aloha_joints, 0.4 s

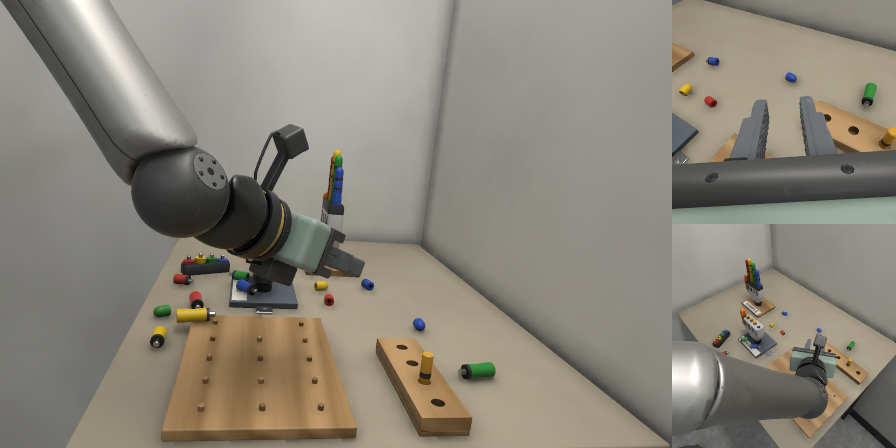R joints 39 48 15 98 90 47 38, 684 -129 121, 73 55 -40, 60 -80 0, 26. Torso joints 499. Base. Camera 577 -678 281, 17 96 -20, 98 -15 10
[0.677, 0.833, 0.266, 1.711, 1.563, 0.829, 0.668, 0.24, 0.499, 0.000, 0.000, 0.000]

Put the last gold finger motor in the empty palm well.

[0.715, 1.017, 0.224, 1.410, 1.516, 0.885, 0.785, 0.24, 0.499, 0.000, 0.000, 0.000]
